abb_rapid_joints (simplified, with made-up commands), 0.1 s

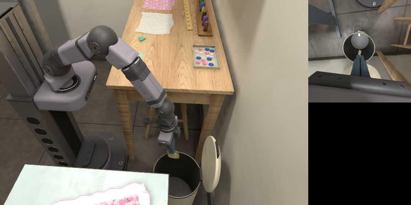R joints 20 51 92 1 29 -7, 538 -169 541, 15 -4 -99, 24 97 -1, 2. Torso joints 553. Camera 502 -656 1382, -6 67 -74, 100 8 -1
MoveAbsJ [19.7,50.5,91.9,1.1,28.5,-6.8], v10, fine, tool0;
g_MoveTo 2.1;
Set_torso [552.8];

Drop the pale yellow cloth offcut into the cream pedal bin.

MoveAbsJ [19.8,59.0,87.4,0.4,23.1,-0.2], v400, fine, tool0;
g_MoveTo 4.7;
